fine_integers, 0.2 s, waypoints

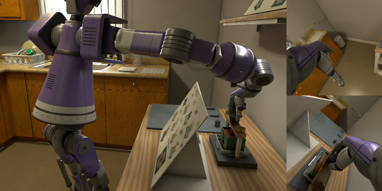R 265 -631 1024, 0 0 -100, 79 61 0, 32, tips 14 24 124, 24 71 126, 6 71 125, -10 40 66. L 464 227 1121, 0 0 -100, -100 0 0, 96, tips 15 12 123, 21 -106 124, 4 -106 125, -13 -107 122. Base. Camera -619 -858 1356, 75 59 -29, 62 -79 2
26494,-63100,102381,-13912,-28158,-65,3178,1440,2391,12443,2396,7051,12574,638,7087,12518,-996,4043,6554,46378,22718,112135,-22229,22191,-31,9600,1501,1198,12308,2112,-10567,12423,401,-10621,12529,-1256,-10690,12154,0,0,0

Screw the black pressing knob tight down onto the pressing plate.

26275,-63134,102381,-19683,-24486,-67,1514,1640,3991,12043,2296,6151,12374,638,6387,12318,-996,4043,6272,46328,22716,112162,-22226,22185,-33,9600,1500,1199,12308,2112,-10566,12423,401,-10620,12530,-1256,-10691,12154,7,-5,3
